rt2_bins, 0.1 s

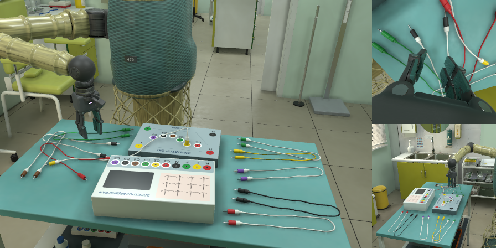R 595 1 70, 0 0 -100, 81 -58 0, 44. Camera 1505 591 664, -85 -22 -48, -26 97 2

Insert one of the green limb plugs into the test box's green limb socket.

0 123 130 128 128 128 104 155
